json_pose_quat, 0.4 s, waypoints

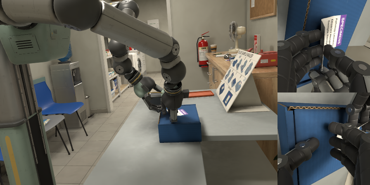R 553 -114 97, -4 59 -81, -8 80 59, 14, tips 0 -16 144, 23 16 146, 0 16 146, -23 17 147. L 526 -40 117, 62 10 -78, 77 12 63, 0, tips 0 6 143, 23 -11 147, 0 -7 144, -23 -11 147. Base. Camera 500 -980 393, -7 97 -22, 99 5 -10
{"right": {"position": [0.553, -0.114, 0.097], "rotation": [0.008, 0.043, -0.950, -0.310], "gripper": 0.014, "thumb": [0.000, -0.016, 0.144], "index": [0.023, 0.016, 0.146], "middle": [0.000, 0.016, 0.146], "ring": [-0.023, 0.017, 0.147]}, "left": {"position": [0.526, -0.040, 0.117], "rotation": [0.216, 0.614, 0.716, 0.253], "gripper": 0.000, "thumb": [0.000, 0.006, 0.143], "index": [0.023, -0.011, 0.147], "middle": [0.000, -0.007, 0.144], "ring": [-0.023, -0.011, 0.147]}, "base": [0.000, 0.000, 0.000]}

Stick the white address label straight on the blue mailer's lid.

{"right": {"position": [0.548, -0.115, 0.087], "rotation": [0.018, 0.039, -0.952, -0.303], "gripper": 0.033, "thumb": [0.000, -0.036, 0.148], "ring": [-0.023, 0.016, 0.147]}, "left": {"position": [0.532, -0.040, 0.123], "rotation": [0.217, 0.614, 0.716, 0.253], "thumb": [0.000, -0.004, 0.139], "middle": [0.000, 0.009, 0.137]}, "base": [0.000, 0.000, 0.001]}
